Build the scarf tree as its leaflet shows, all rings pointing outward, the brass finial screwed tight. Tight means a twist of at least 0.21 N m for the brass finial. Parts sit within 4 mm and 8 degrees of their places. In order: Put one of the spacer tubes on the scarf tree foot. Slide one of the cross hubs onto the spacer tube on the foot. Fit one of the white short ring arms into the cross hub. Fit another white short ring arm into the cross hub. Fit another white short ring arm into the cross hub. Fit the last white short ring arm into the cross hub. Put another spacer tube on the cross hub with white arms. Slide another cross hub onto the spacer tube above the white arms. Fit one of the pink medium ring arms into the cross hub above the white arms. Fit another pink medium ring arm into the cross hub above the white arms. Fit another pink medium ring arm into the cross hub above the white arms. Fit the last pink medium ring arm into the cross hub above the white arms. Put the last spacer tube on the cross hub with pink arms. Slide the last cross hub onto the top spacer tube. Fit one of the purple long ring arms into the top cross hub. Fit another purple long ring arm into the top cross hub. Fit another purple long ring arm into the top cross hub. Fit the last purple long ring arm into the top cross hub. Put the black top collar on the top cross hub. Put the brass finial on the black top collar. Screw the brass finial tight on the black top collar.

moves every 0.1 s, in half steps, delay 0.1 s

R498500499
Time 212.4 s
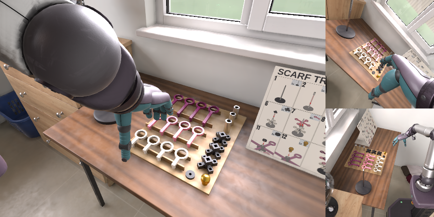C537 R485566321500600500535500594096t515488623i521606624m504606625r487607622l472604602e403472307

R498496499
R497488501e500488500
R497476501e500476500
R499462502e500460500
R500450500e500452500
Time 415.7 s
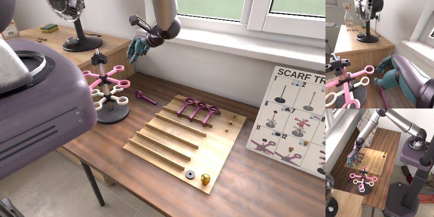C537 R465583442444583504482484597021t515529625i523565625m507565626r490540566l479539560e489466375

R548626502486588506500e549596496
R546626508480584499500e510584521
R544624511477578497500e468576549
R532622512479566496500e445576562
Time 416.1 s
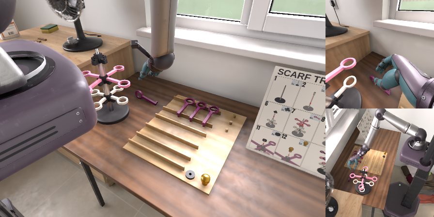C537 R473604445447581525533492594021t515529625i523565625m507565626r490540566l479539560e500482373

R519616515484550496500e443580558
R503598513490530497500e452576545
R494574511495516497500e467564528
R493544505e477540518
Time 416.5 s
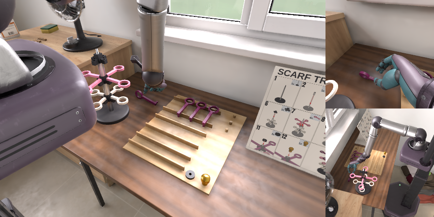C537 R477623447455584531558500582021t515529625i523565625m507565626r490540566l479539560e493496382

hold
hold
hold
hold
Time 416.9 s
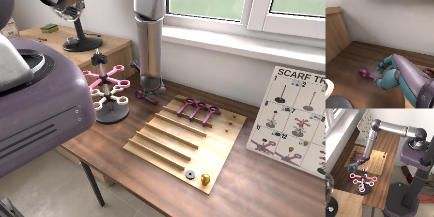C537 R476627448457584532559500581021t515529625i523565625m507565626r490540566l479539560e490501384

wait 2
R495514497
R489528499500498500500
R487540500
R489536503
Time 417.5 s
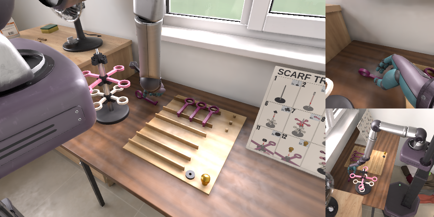C537 R476629448457585531559500581021t515529625i523565625m507565626r490540566l479539560e489503384

R493524501
hold
hold
hold
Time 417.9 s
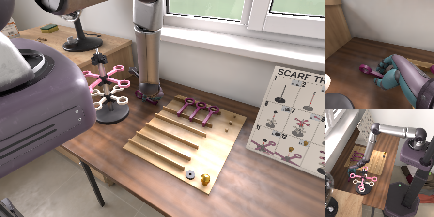C537 R474634449456585531558500581021t515529625i523565625m507565626r490540566l479539560e488508384

Rt500506500i500495500m500494500
R501500498
Rt500506500i500495500m500494500
Rt500505500i500495500m500494500
Rt500505500i500495500m500494500
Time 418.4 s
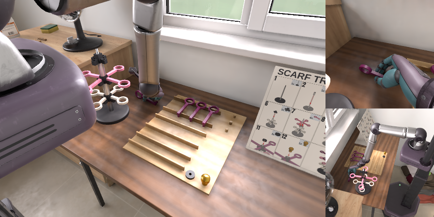C537 R474634449457585531558500581010t515534625i523560625m507559626r490540566l479539560e488508384

Rt500500499i500495500m500499500
Rt500504498i500499499m499497498
Rt501510496i499497498m499495497r500501498l500500499
Rt502516495i499496498m499493497r500500497l501500497
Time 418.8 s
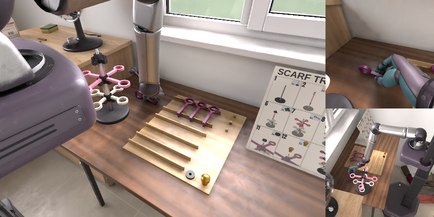C537 R474634449457585531558500581007t515534625i524556626m507557626r490540566l479539560e488508384

R498494499t502517495i499494498m500493497
R499476497t501515496i499493498r500500497
R500456496m500492496r500500497l500500497
R512446481494508503500t501514495
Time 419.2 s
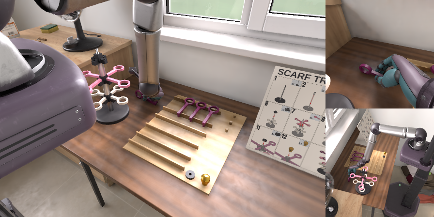C537 R474634449457585531558500581005t516537624i524558625m507557626r490540563l479539557e488507384

R526452464486518506500r500500497
R540474440476532512500r500500497l500501498
R547494418470544518500
R543504396467556525500
